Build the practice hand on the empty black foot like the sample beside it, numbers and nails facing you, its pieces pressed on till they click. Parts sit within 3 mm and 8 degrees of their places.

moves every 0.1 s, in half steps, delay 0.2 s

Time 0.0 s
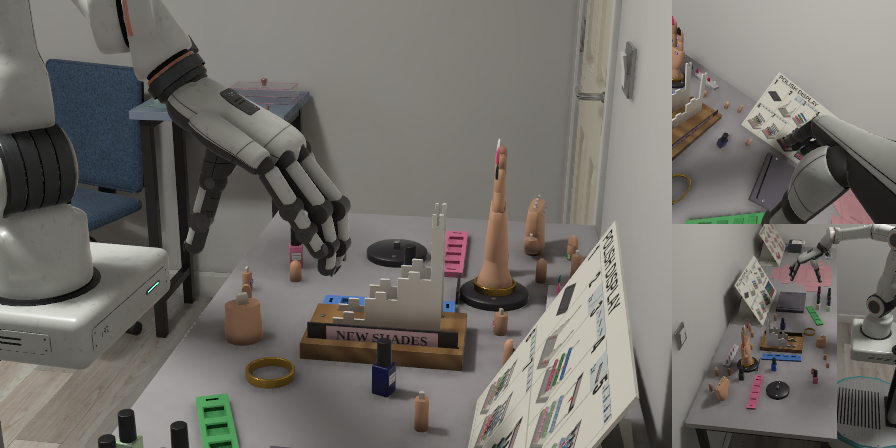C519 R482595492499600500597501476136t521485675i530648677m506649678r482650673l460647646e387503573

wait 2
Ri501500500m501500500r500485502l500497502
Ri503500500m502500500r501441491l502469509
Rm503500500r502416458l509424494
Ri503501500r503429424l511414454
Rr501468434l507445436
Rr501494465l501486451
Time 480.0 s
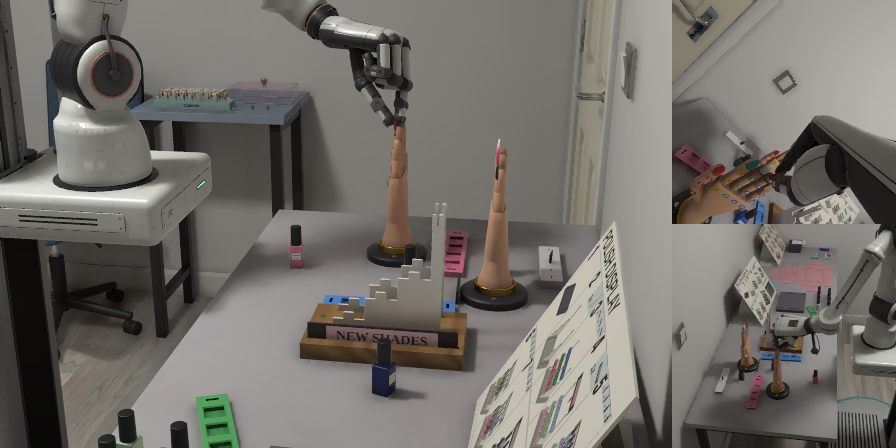C519 R527592646522589461592468479000t521555676i523574679m509564589r486561580l469559572e417478624

R500504498
R500504496
R500504496
hold
hold
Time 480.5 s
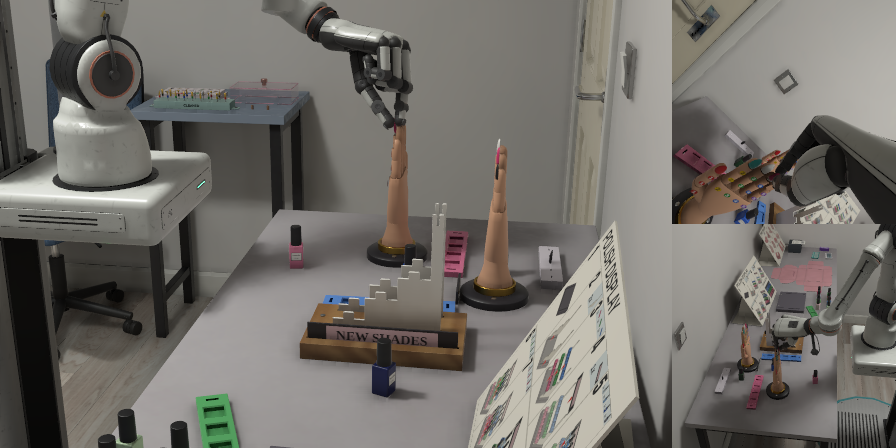C519 R527593647522589461592468479000t521555676i523574679m509564589r486561580l469559572e417478625

R500500498
Rt503508498i501492498
Rt501503499i500497499
Rt500499500i500501500
Rt500498500
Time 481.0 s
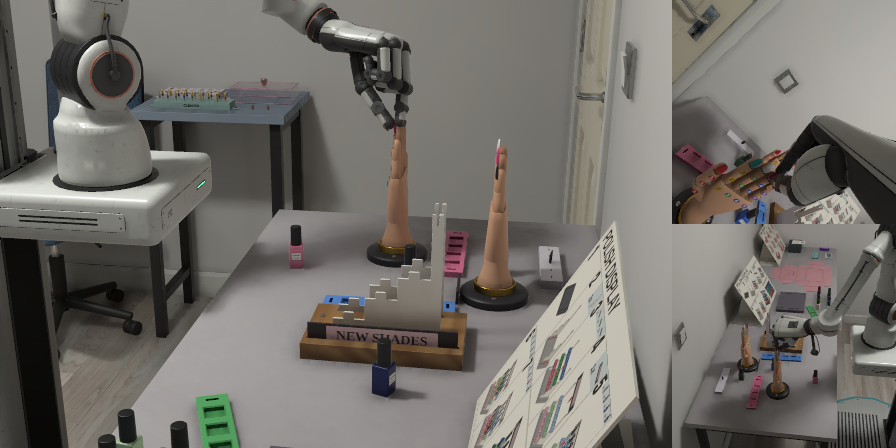C519 R527594647522589461592468479000t521555677i523575679m509564589r486561580l469559572e418478625

Rt500498500i500501500
Rt501498500i500502500
Rt500495500i499507500m500499502r500499502l500499502
Rt501492500i499511499m500500503r500496505
Rt500495500i499508499m500498510r500497509l501497507
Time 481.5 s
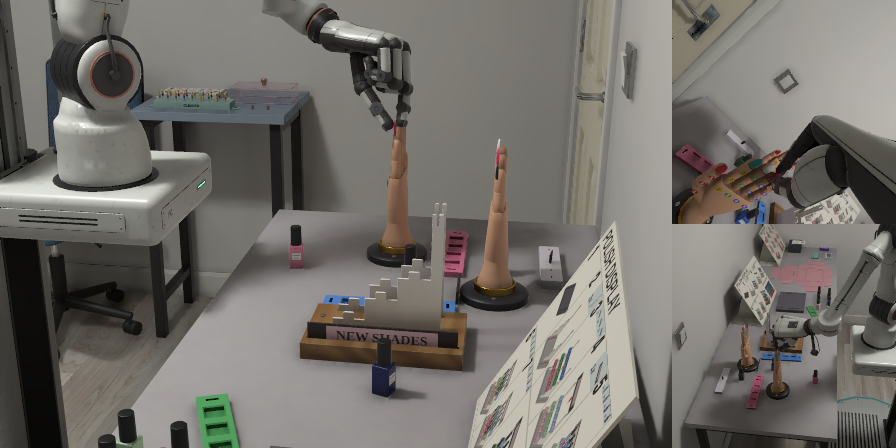C519 R527594647522589461592468479000t521551677i523578679m509564589r486560580l469559573e418478625

Rt500499500m500499506r500500506l501498505
Rt500502500m499499510r500500504
R498496498i500499500m499500507r500500503l501498504
R498494496502498500500m499500507
R500482494512496509500r500500503l501499503
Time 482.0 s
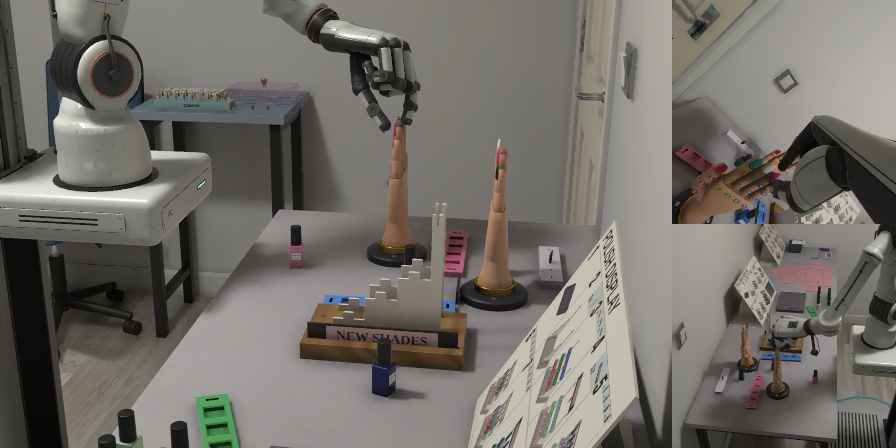C519 R527593647523589461592468479005t521547677i522586678m509562603r486557590l470555581e418478625

R504470490527492519500m500500502r500500503l500500502
R514470489535490522500l500501502
R521482489537490522500r500500502
R526492493533492520500
R526494491529492517500
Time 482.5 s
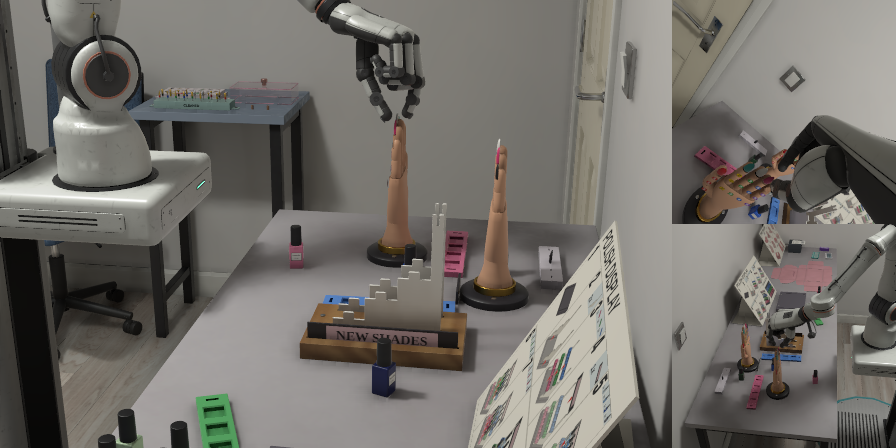C519 R529590646509598484597488480004t521548677i523585678m509562605r486557593l470555584e410477618

R520498493523494511500
R510502496512498505500
R500506498
R496512498
R498518498
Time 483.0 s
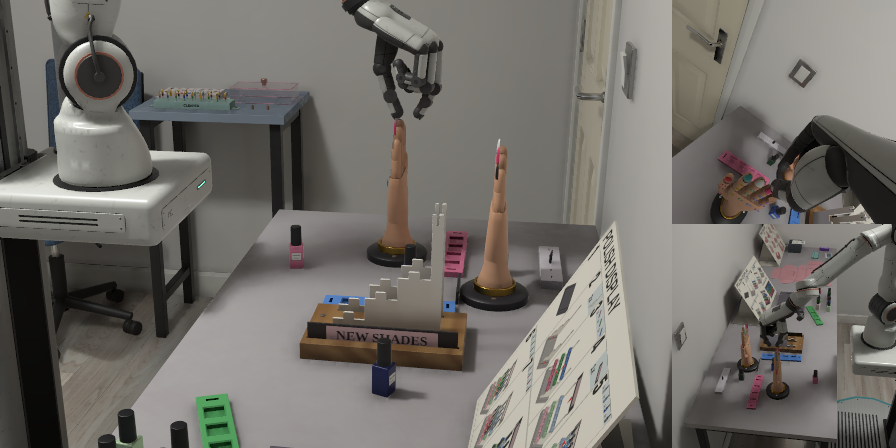C519 R533590646499600500599501483004t521548677i523585678m509562605r486557594l470555584e412477618

R498526498
R496532498
hold
Rt502498501
hold
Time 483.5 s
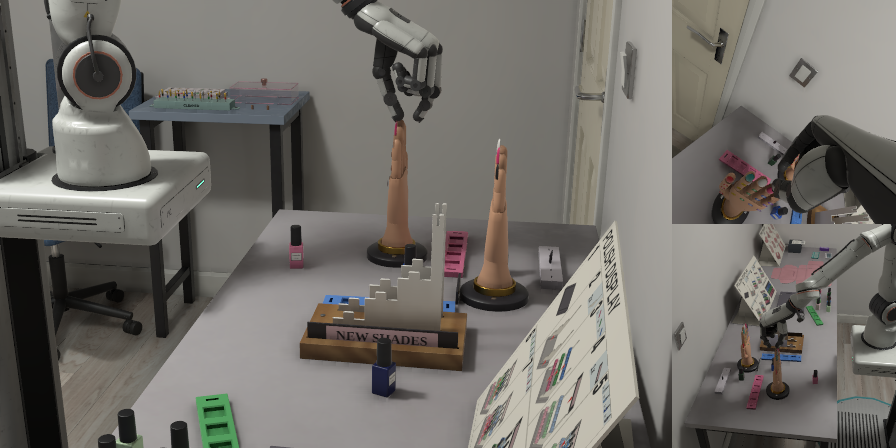C519 R532591646500600500599500484002t520550675i523585678m509562605r486557594l470555584e413477619

Rt503496502
R498522494
R498500494
R508486492t503495502
R529488489496500498500
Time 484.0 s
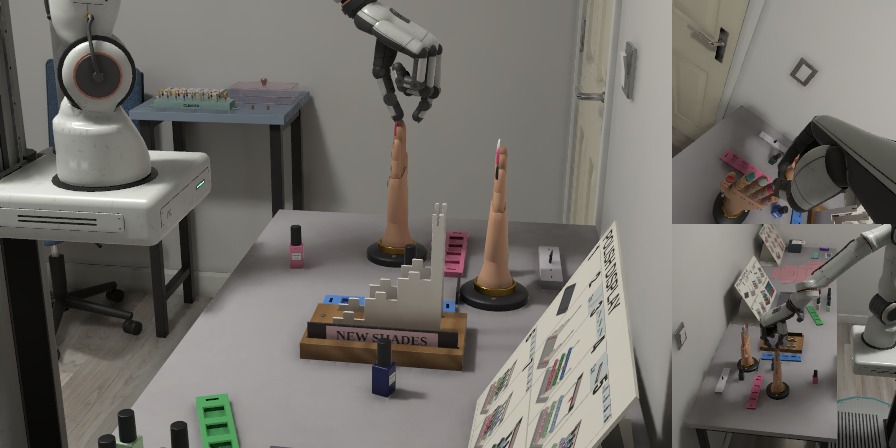C519 R532591646499600500599501483003t521549676i523585678m509562605r486557594l470555584e412477618

R553500487492502500500t499500500
R573520484488502501500t499502499
R585532480486504501500
R587540478486504501500
R587544480486502501500t499500500
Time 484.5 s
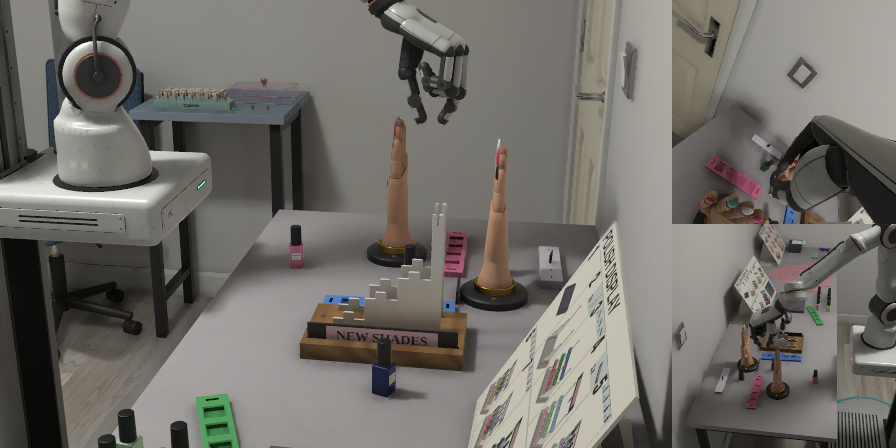C519 R550595642497600491598501481004t522548677i523585678m509562605r486557594l470555584e428480623

R583550480486502499500
R581554480486502499500
R579558480486504499500
R579558480486504499500
R575560482488502499500
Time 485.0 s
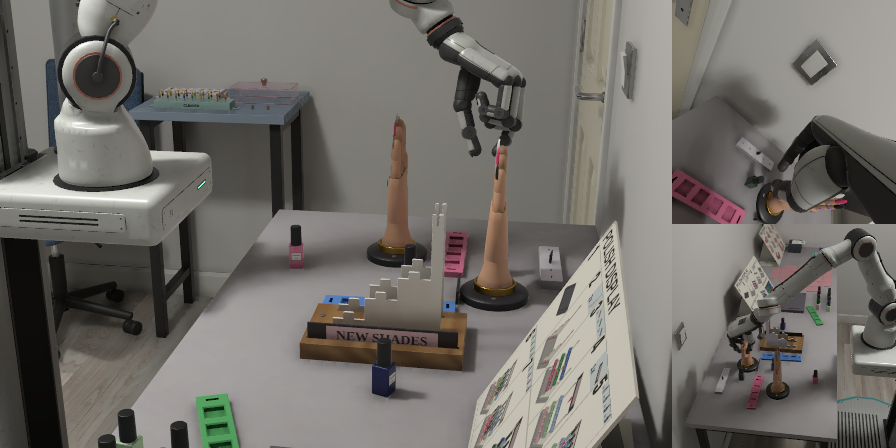C519 R573610636494597479598502479005t521547677i523585678m509562605r486557594l470555584e454491629

R575562482488502499500
R573566482488502499500
R565570485488502499500
R551578488490500498500
R534576492
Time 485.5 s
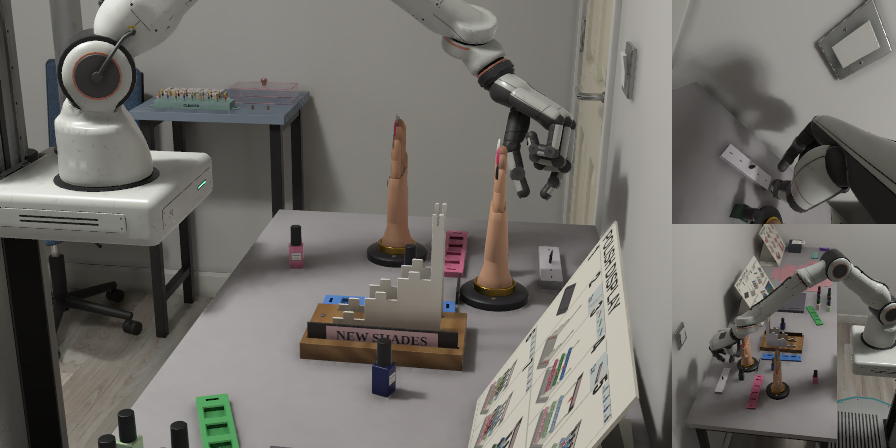C519 R592628631491594469597502477005t521547677i523585678m509562605r486557594l470555584e475511633

R518562495498500496500
R506542498
R500520500
R498506500
hold
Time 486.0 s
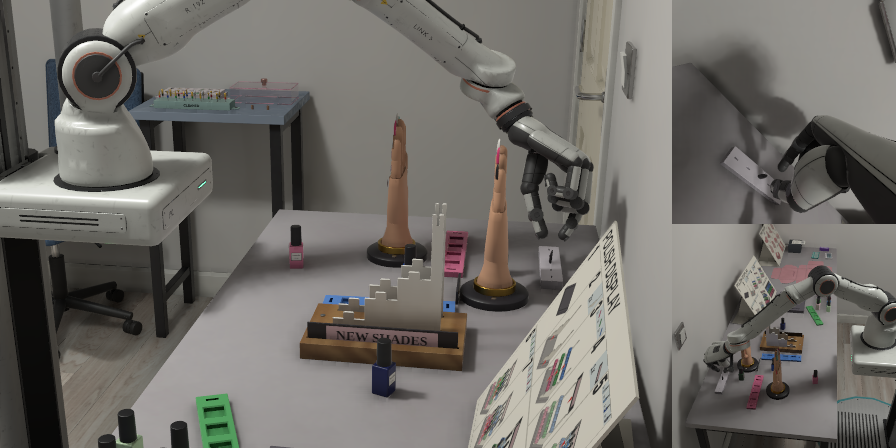C519 R595641630491594467597501476005t521547677i523585678m509562605r486557594l470555584e482522634

hold
R498498498
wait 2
R498512500
R500528500
R500534500
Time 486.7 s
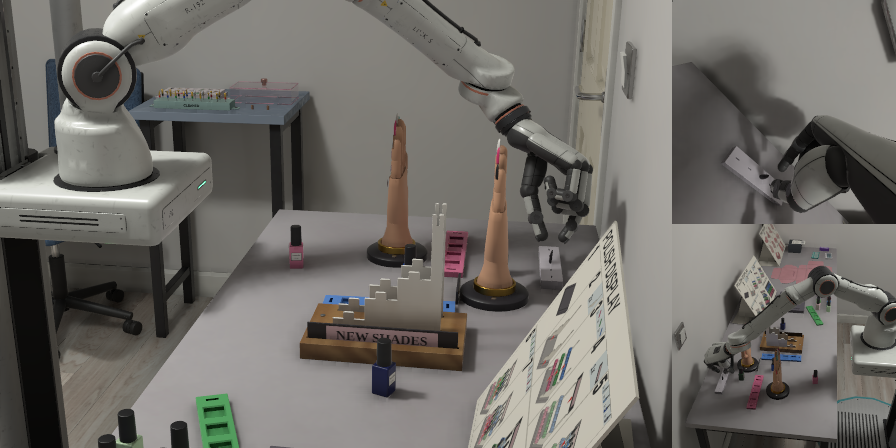C519 R596641631492594467597500477005t521547677i523585678m509562605r486557594l470555584e483523634

R500528498
R498516498
R496508498
hold
hold
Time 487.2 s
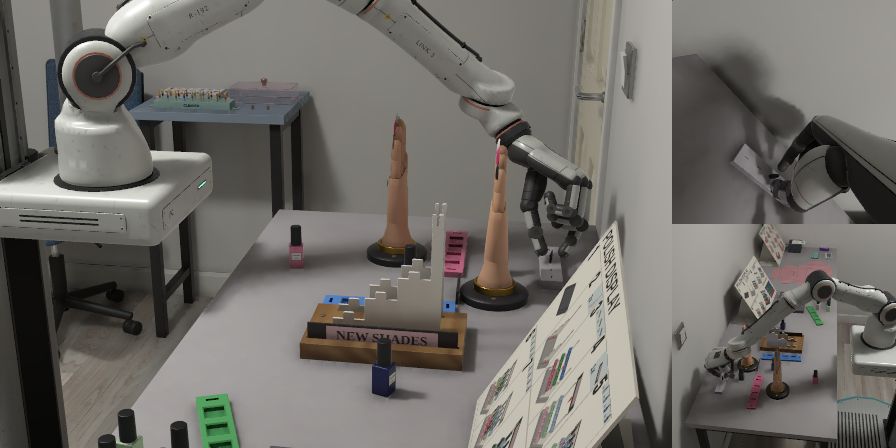C519 R596649631492594467597500477005t521547677i523585678m509562605r486557594l470555584e485527635

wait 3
Rt500505500i500496500
R498500498
Rt500505500i500496500
Rt500505500i500496500
Rt500505500i500496500
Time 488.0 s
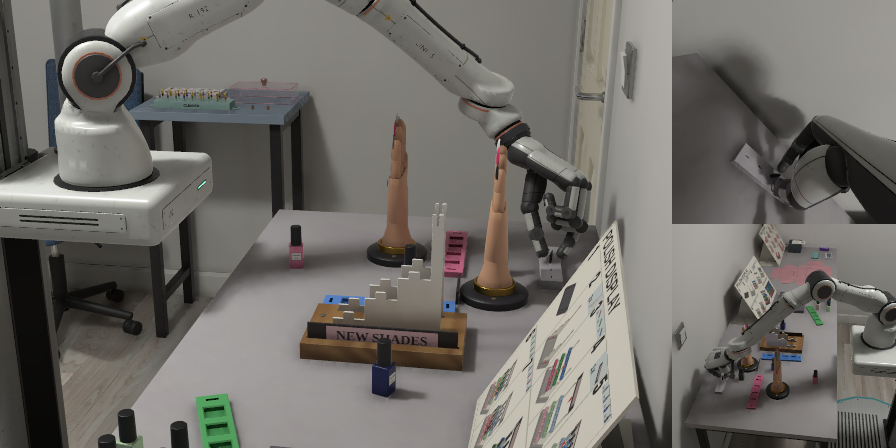C519 R596649631492594467597500477000t521552677i523581678m509562605r486557594l470555584e485527635

Rt500505500i500496500
Rt500505500i501496500
Rt500502499i500498499
Rt501505498i501495498m500500498r500500498l500501499
Rt501509496i501491496m500499495r499500496l501501496
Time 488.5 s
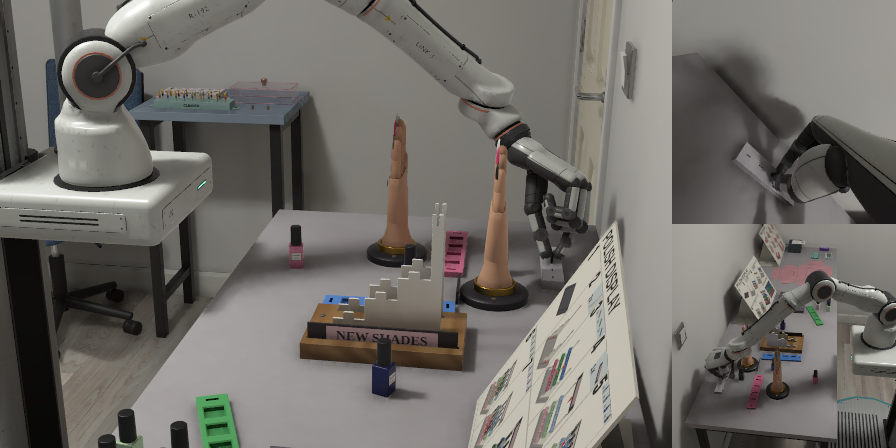C519 R596649631492594467597500477000t521556677i523578679m509562605r486557594l470555584e485527635

Rt501510497
Rm500500495r500500496l501501496
Rm500500495r500500496l501501497
Rr500501496l501501497
Rm500500496r500501496l500501497
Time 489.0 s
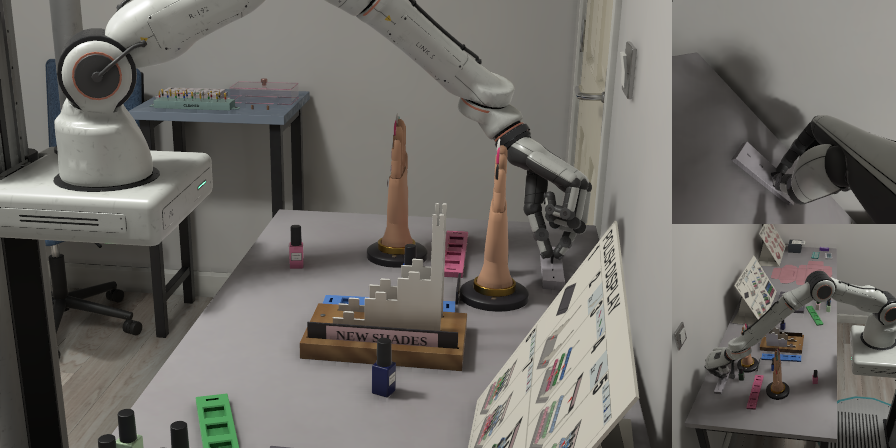C519 R596649631492594467597500477000t522557676i523577678m509562599r486557588l470557579e485527635

Rm500500496r500501496l500501497
R498496498
R498494498m500500496r500501496l500501497
R498490498
R498488498t501509497m500501497r499501497l500501498
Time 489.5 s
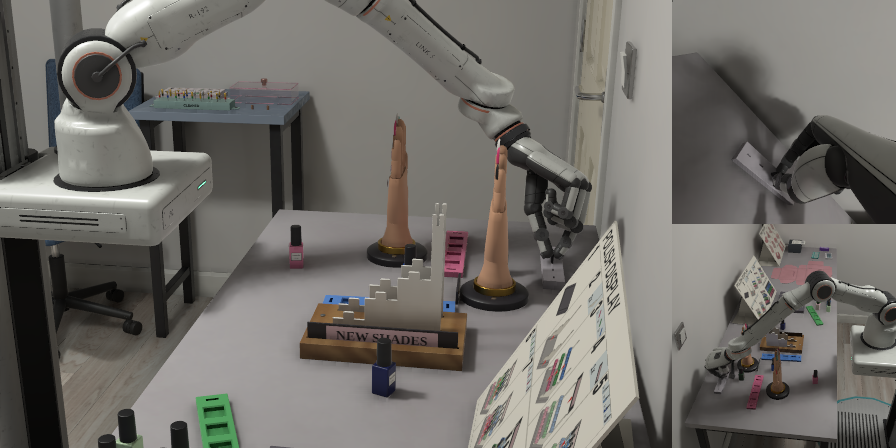C519 R596649631492594467597500477000t521557677i523577678m509562593r486559583l470558575e485527635

R498488498
R498488498m500502498r499502499
R498490500
hold
R498496498
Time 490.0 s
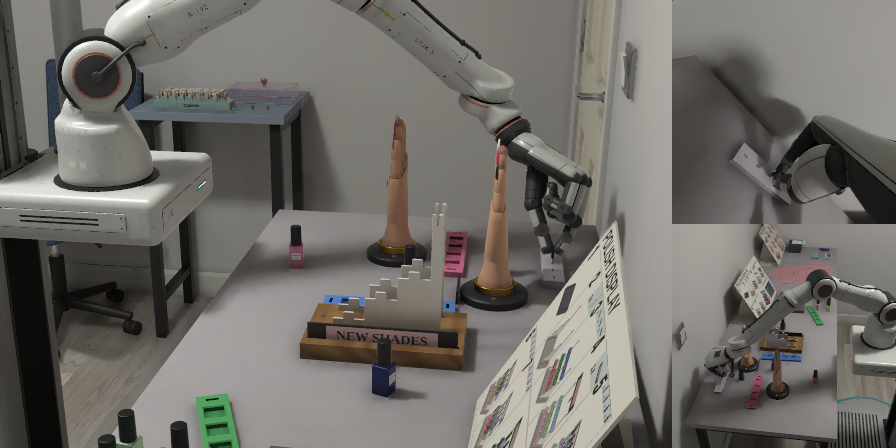C519 R596646631492594467597500477000t522558676i523577678m509564590r485560580l469559573e484525635

hold
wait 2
R498494500
R498488500
R498486498
R498490498
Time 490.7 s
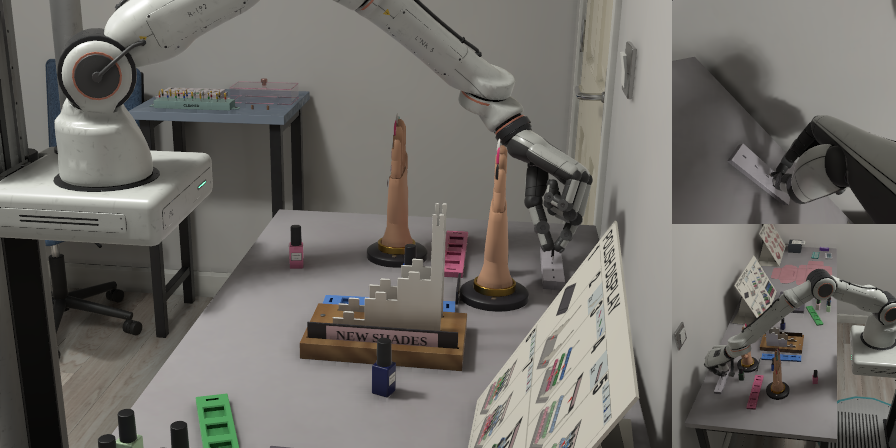C519 R596645631492594467597500477000t522558676i523577678m509564590r485561580l469559573e484525635

R498494498
hold
hold
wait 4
R498474498
R496450498
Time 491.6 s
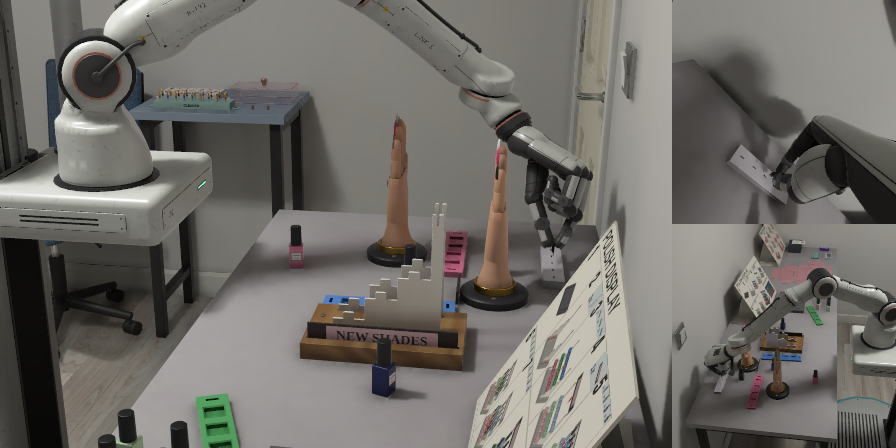C519 R596644631492594467597500477000t522558676i523577678m509564590r485561580l469559573e483524634

R486424501
R472414503500500500500
R454410506500500498500
R436418507498500498500
R426426508498500498500
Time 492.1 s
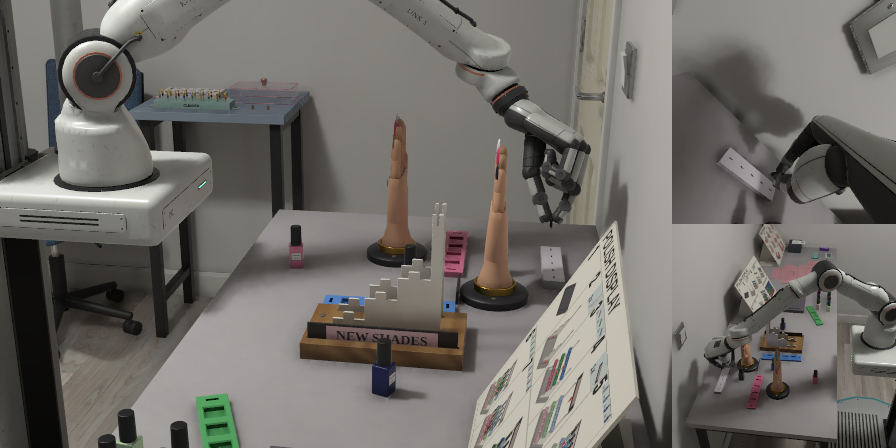C519 R591625632494594467597499477000t522558676i523577678m509564590r485561580l469559573e474510633

R420430510500500498500
R416432510500500498500
R414434510
R414438510498500500500
R412442510498500500500
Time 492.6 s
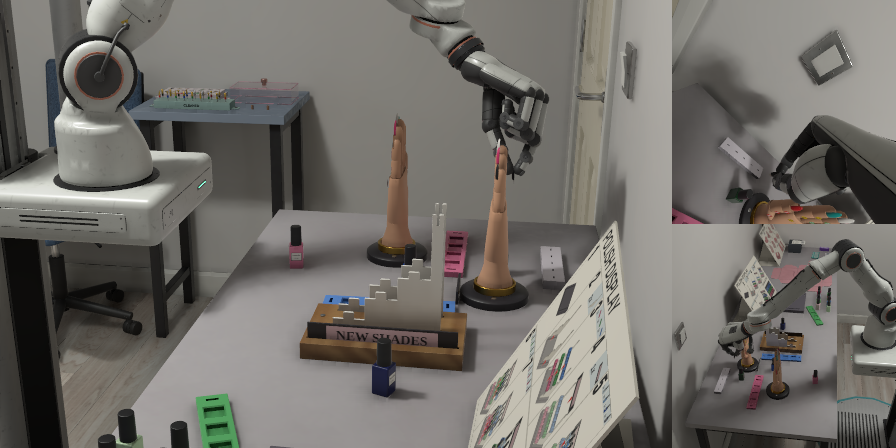C519 R573608634498594466597494478000t522558676i523577678m509564590r485561580l469559573e454492631

R408444510498500498500
R406448512
R402456513500500500500
R400466511500500498500
R400480511
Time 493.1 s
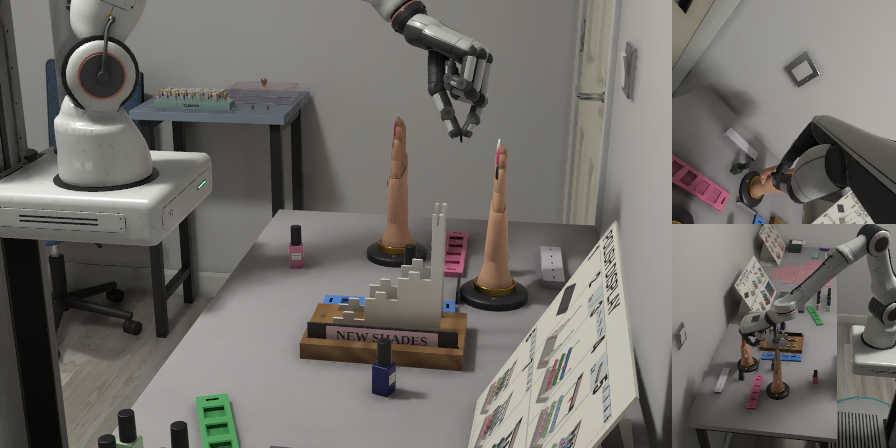C519 R549593638501594465597491479000t522558676i523577678m509564590r485561580l469559573e430481627

R404492513498502500500
R424504510
R448514506500500502500
R472514501500500502500
R490508498
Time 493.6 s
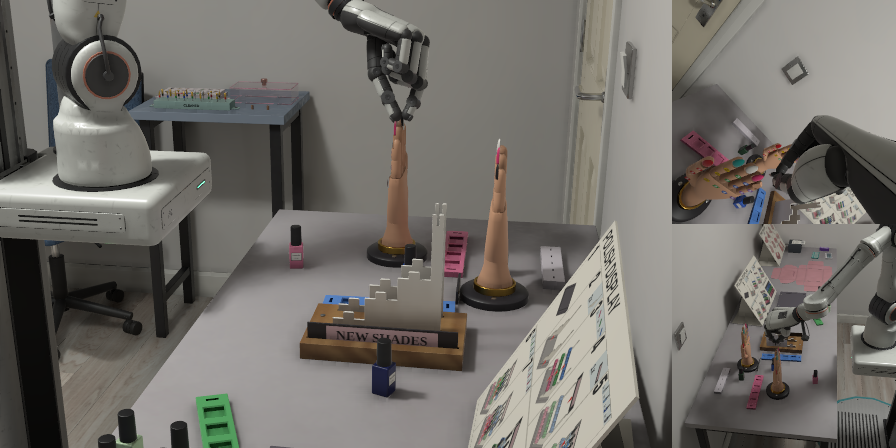C519 R526590641505593464597487479000t522558676i523577678m509564590r485561580l469559573e414477621

R498504498
hold
hold
hold
R498506502
